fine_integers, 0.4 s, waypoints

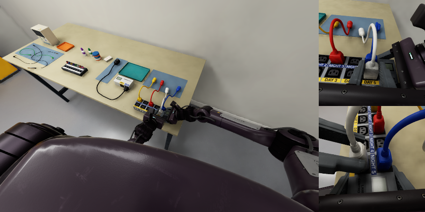R 442 89 820, 11 74 -66, 99 -15 0, 75. L 425 102 886, 86 -14 -49, -16 -99 0, 29. Camera 119 20 1485, 49 14 -86, 28 -96 0
44157,8909,82049,-18606,-16087,-8404,7494,42486,10160,88568,26336,-2105,15384,2937

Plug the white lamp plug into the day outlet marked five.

43928,8650,81574,-18618,-16092,-8380,6496,42509,10141,87663,26325,-2162,15356,30
